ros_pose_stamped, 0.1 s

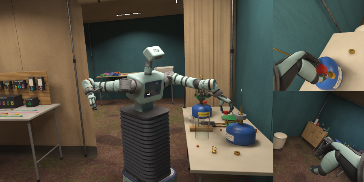R 191 -582 300, 35 6 -93, 76 -61 25, 29, tips 12 18 104, 17 60 105, 4 60 105. L 707 89 212, 0 0 -100, -92 -39 0, 25, tips 13 -20 104, 17 -57 105, 3 -56 105. Base. Camera 1381 -1189 638, -77 61 -18, 63 77 -7
right_pose: {position: {x: 0.1909, y: -0.5819, z: 0.3003}, orientation: {x: 0.880, y: 0.440, z: 0.173, w: 0.054}}
right_gripper: {position: 0.0294}
right_thumb: {thumb_x: 0.0123, thumb_y: 0.0184, thumb_z: 0.1041}
right_index: {index_x: 0.0174, index_y: 0.0604, index_z: 0.1052}
right_middle: {middle_x: 0.0035, middle_y: 0.0605, middle_z: 0.1048}
left_pose: {position: {x: 0.7073, y: 0.0891, z: 0.2119}, orientation: {x: -0.833, y: 0.554, z: 0.001, w: 0.001}}
left_gripper: {position: 0.0247}
left_thumb: {thumb_x: 0.0132, thumb_y: -0.0196, thumb_z: 0.1045}
left_index: {index_x: 0.0171, index_y: -0.0574, index_z: 0.1052}
left_middle: {middle_x: 0.0034, middle_y: -0.0565, middle_z: 0.1049}
base: {forward: 0.0000, left: 0.0000, turn_left: 0.000}

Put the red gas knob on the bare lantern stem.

right_pose: {position: {x: 0.1886, y: -0.5789, z: 0.3026}, orientation: {x: 0.879, y: 0.440, z: 0.173, w: 0.056}}
right_gripper: {position: 0.0298}
right_thumb: {thumb_x: 0.0124, thumb_y: 0.0182, thumb_z: 0.1041}
right_index: {index_x: 0.0173, index_y: 0.0606, index_z: 0.1052}
right_middle: {middle_x: 0.0036, middle_y: 0.0600, middle_z: 0.1049}
left_pose: {position: {x: 0.7056, y: 0.0922, z: 0.2133}, orientation: {x: -0.833, y: 0.554, z: 0.000, w: 0.001}}
left_gripper: {position: 0.0097}
left_thumb: {thumb_x: 0.0144, thumb_y: -0.0390, thumb_z: 0.0993}
left_index: {index_x: 0.0167, index_y: -0.0435, index_z: 0.1013}
left_middle: {middle_x: 0.0040, middle_y: -0.0501, middle_z: 0.1028}
